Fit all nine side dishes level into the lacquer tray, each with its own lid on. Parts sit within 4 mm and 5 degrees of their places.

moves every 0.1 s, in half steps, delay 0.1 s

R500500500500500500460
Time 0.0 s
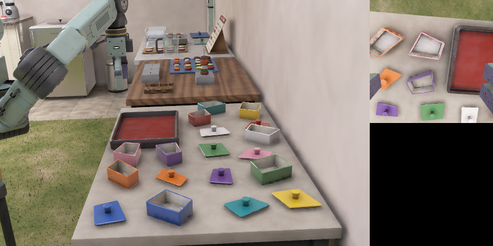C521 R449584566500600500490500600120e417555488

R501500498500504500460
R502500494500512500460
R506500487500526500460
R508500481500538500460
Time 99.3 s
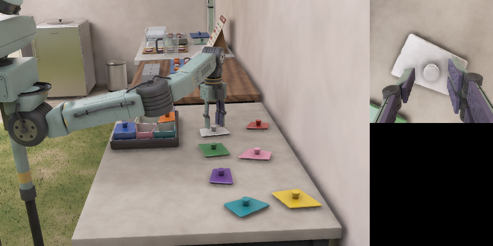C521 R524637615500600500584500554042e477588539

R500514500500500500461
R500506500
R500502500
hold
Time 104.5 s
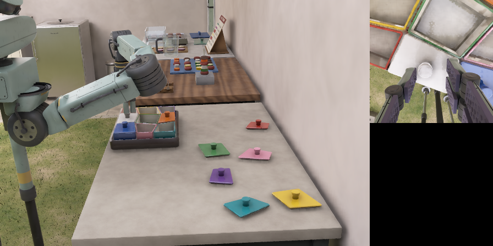C521 R445620621501600500541500409043e473571536

R561494410
R566496401500496500500e493532393
R567498397
R569500398500496500500e468510391
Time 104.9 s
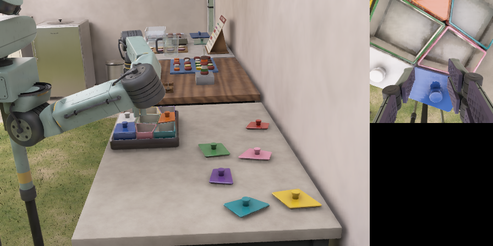C521 R457618604500600501543500409044e472575516

R569500398e456494396
R569500398497498500500e457502405
R569500398498498499500e448492413
R571500398498496499500e446492418
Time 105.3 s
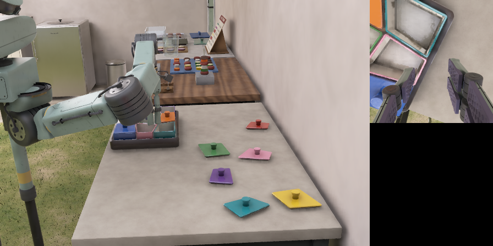C521 R471618583500600501544501410044e464577494

R570500397
R569500398500496500500e449496439
R569502398e448490447
R570500397498498499500
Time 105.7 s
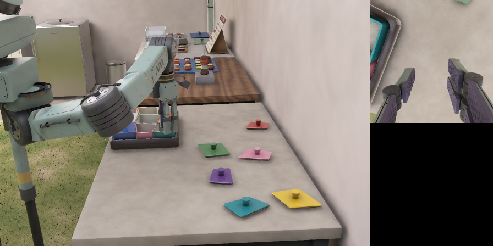C521 R485618561500600501547501412044e453577479

R569500398498498499500
R569500398498496499500e465494471
R567500400e468484479
R570498397498498499500e477492484
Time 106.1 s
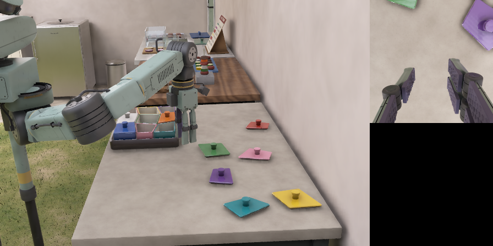C521 R499618540500600501548501412044e445577470

R570500400500496500500
R569502401
R569502401498498499500
R570502400498498499500
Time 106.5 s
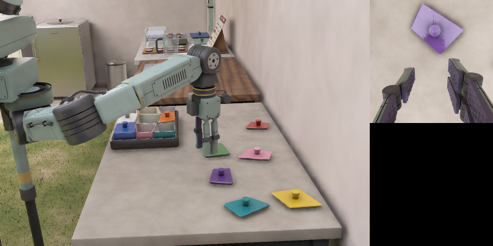C521 R513618519499600501550501414044e442577467

R570506400498496499500
R569514401
R564522407498496499500
R554534425
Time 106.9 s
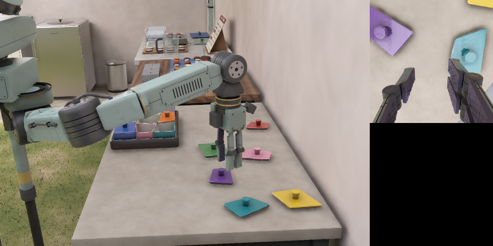C521 R527619497499600501552501415044e444580469

R540542445
R523540472
R512534489
R504520501
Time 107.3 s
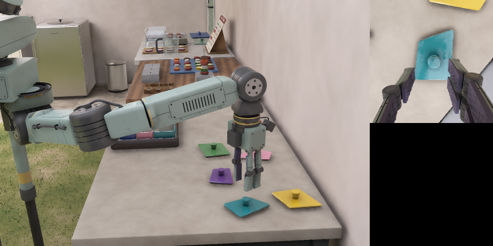C521 R535627485499600501553501415044e448584471

hold
hold
hold
R500510500
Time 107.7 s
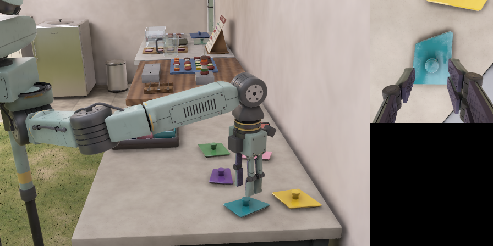C521 R536629485500600500553501415044e448585471

R500524500
R500538500
R500544500500500500490
R500538500
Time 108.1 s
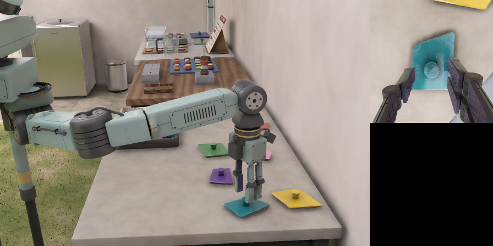C521 R536635485500600500553500415044e448587470

R500528500500500500460
R502514501500500500463
R500506500
hold
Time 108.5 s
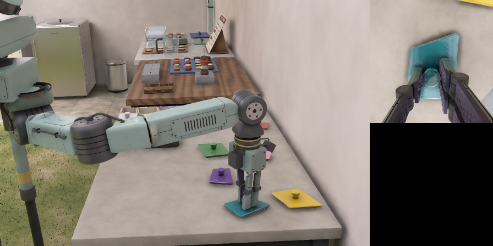C521 R536640485499600500553501415021e448590469

hold
R500488500
R499474502
R495450509500498500500
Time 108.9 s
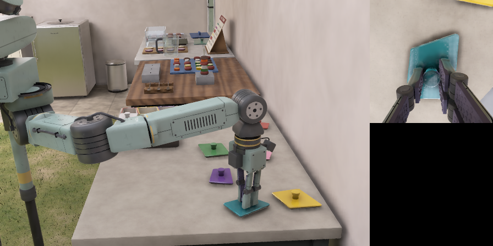C521 R536639485499600500553501415020e448590469

R492432519500496500500
R480426540500490500500
R470434561500484500500
R459448581500478500500
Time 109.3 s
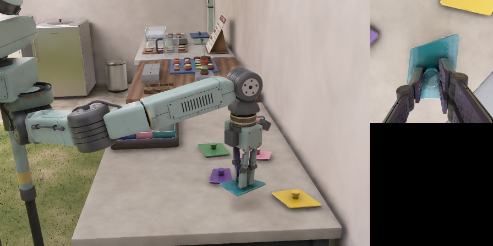C521 R533625491500600500557500418020e447583470

R453462594500476500500
R447476604502472501500
R448486607502472501500
R448496607502472501500
